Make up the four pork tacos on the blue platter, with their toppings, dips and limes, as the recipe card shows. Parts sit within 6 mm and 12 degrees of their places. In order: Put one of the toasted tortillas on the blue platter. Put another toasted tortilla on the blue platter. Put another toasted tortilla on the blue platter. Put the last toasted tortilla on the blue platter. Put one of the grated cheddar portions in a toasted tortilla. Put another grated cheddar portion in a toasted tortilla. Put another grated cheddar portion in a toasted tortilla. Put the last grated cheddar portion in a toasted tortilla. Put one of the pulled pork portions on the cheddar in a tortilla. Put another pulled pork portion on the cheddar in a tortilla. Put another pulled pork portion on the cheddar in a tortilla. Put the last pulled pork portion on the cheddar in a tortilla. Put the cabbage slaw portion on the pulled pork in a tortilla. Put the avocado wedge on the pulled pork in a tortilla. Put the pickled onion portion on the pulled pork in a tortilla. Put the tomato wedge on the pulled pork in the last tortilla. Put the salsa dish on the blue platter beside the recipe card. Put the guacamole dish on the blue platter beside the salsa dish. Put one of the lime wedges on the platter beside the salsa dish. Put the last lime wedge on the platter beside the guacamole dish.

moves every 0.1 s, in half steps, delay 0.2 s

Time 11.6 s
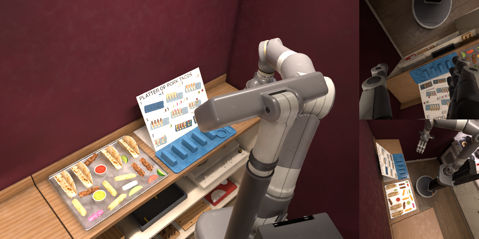C541 R588707504500600500403500477152t500408676i530590678m500590678r470590678e583613408

hold
Ri500503499r500503499
Ri500513494r500513494
Ri500520490r500520490
Ri500528482r500528482
Ri500522485r500522485
Ri500515489r500515489
Ri500508494r500508494
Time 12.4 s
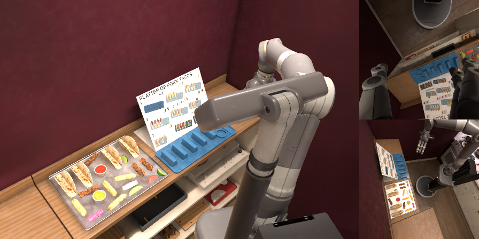C541 R588707504500600500403500477152t500408676i530609669m500590678r470609669e583613408

hold
Rt500501500m500499500
R489500500t500509500m500491500
R473500497499498502500t500512500m500488500
R445500495498496504500t500511500m500489500
R416500491499496506500t500509499m500490499
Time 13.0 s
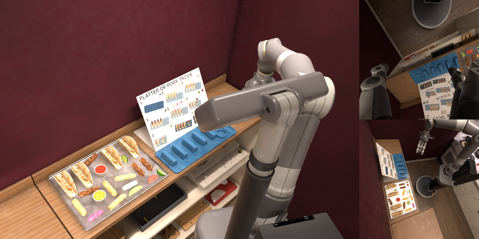C541 R587707504500600500403500477150t500412677i530624658m500585679r470624658e583613408

R395500490499496508500t500508499m500489499
R382498489499494508500t500507500m500489500
R376500488497492507500t500507500m500488500
R374500487496492509500t500507500m500488500
R376500488498494510500t500508500m500488500
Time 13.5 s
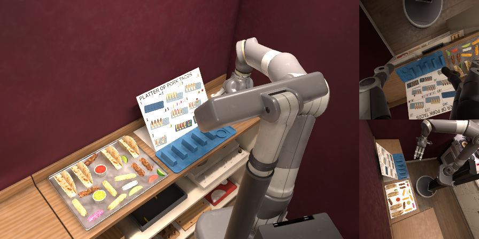C541 R560706501494600498404494472119t500425676i530624658m500567678r470624658e579612408

R378500489498494510500t500508500m500488500
R376500488498494510500t500508500m500488500
R375500490498494510500t500509500m500488500
R375500490498492510500t500509500m500488500e496514544
R376500488498492510500t500510500m500488500e493518550
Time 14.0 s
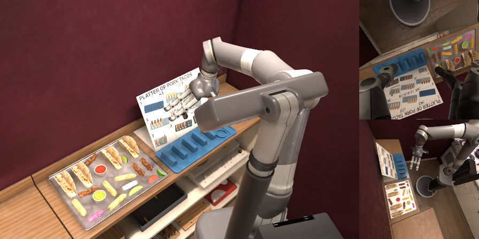C541 R529707498488599495406487467094t500434676i530624658m500551678r470624658e577614414

R376500488497494512500t500510500m500488500
R376498488497494512500t500510500m500488500
R375500490498494510500t500511500m500488500
R375502490498494510500t500511500m500488500
R375508490498492510500t500512500m500495500
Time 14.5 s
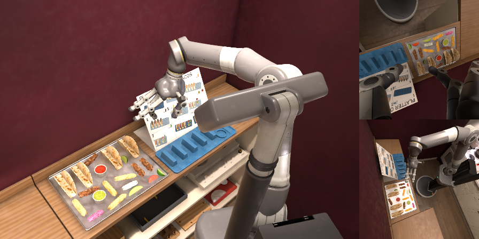C541 R494706494480598490410478462064t500447676i530624658m500534678r470624658e572619428

R375512490498492510500t500512500m500495500
R386524490498494510500t500513500m500498500
R400540492498496510500t500513500
R431558497
R467578500t500506498i500499500m500490497r500499500
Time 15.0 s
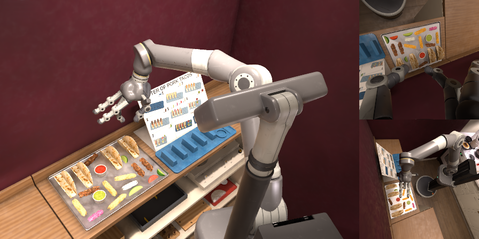C541 R458711490474595485415470457035t500465676i530624658m500523678r470624658e558630444

R493598501t500505500i500501499m500499500r500501499
R504616502t500507498i500500499m500492497r500500499
R505626504501500503500t500513496i500499501m500486494r500499501
R503628503t500501500i500505496m500504501r500505496
R503622503i500505496r500505496
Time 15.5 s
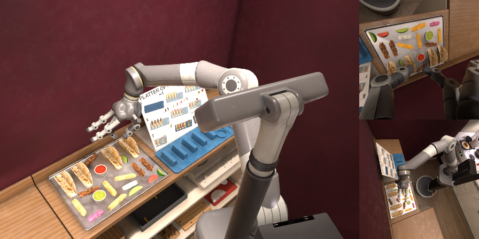C541 R451736489472595484416468457019t500475675i530621661m500517676r470621661e551639452

R505612502
R505590502
R505560504
R504532502
R502512501
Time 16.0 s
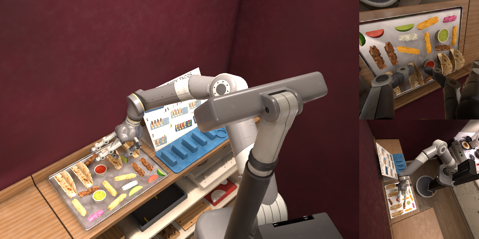C541 R450765490471595484416467457023t500476675i530624657m500522678r470624657e548650462

hold
hold
B501500501
B510500509
B524500523
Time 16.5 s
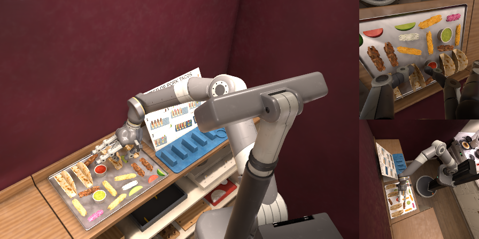C541 R451768490471595485416467457024t500475676i530624657m500522678r470624657e547652463

R497504503 B538501537
B548502547
R496500498500498500500 B554503553
B555503552
B551502547
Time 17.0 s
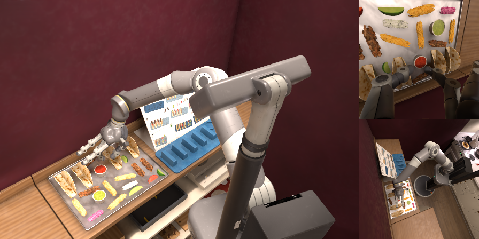C541 R432768491473594481422467446024t500475676i530624657m500522678r470624657e534652474

R502500501 B541502538
B528501527
R504498495 B512500511
R506498502
hold
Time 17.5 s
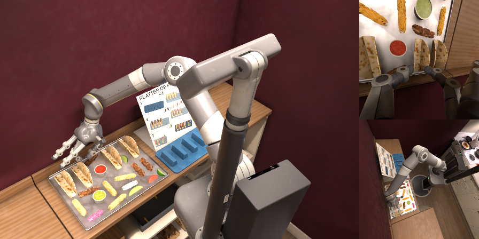C541 R409768489477595478431468435024t500475676i530625657m500522678r470625657e510652489

hold
R497502500
hold
hold
hold
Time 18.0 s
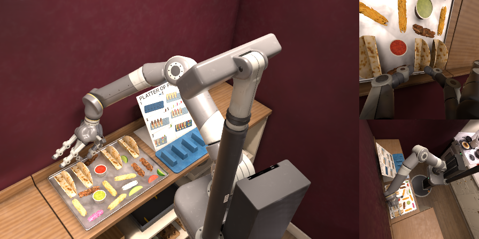C541 R410768490476595478431467435024t500475676i530625657m500522678r470625657e510652489

hold
R500518503
R499538504
R496552502
R493556496
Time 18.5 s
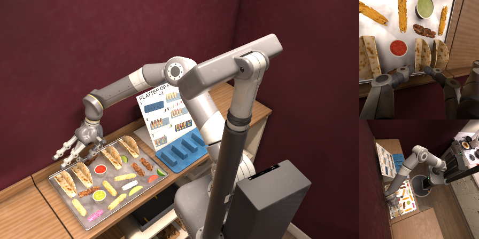C541 R410769490476595478431467435024t500475676i530625657m500522678r470625657e509653489

R492544494
R495526496
R497510497
hold
hold
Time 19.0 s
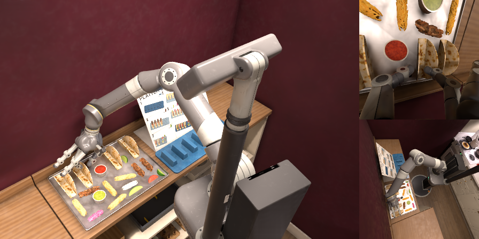C541 R408782489476595477431467435024t500475676i530625657m500522678r470625657e505660492

hold
Rt500504500m500495500
hold
Rt500504500
Rt500504500m500495500
Rt500504500m500495500
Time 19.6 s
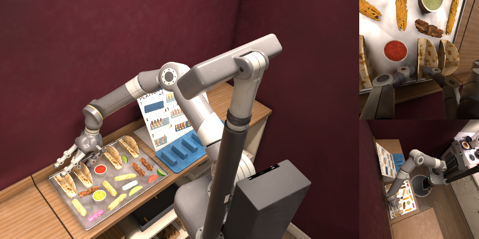C541 R408782489476595478431467435017t500478676i530625657m500518678r470625657e505660492

Rt500504500m500495500
Rt500504500m500495500
Rt500504500m500495500
Rt500504500m500495500
Rt500504500m500495500
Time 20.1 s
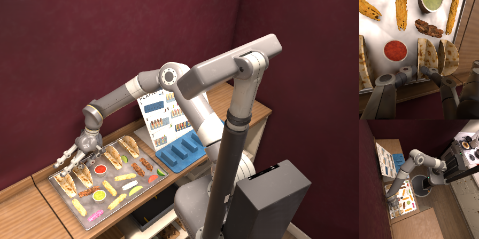C541 R408782489476595478431467435006t500483676i530625657m500512678r470625657e505660492

Rt500504500
Rt500501499m500497498
Rt500503498i500497502m500493496r500497502
Rt500506497i500493506m500488494r500493506
Ri500493506m500489495r500493506
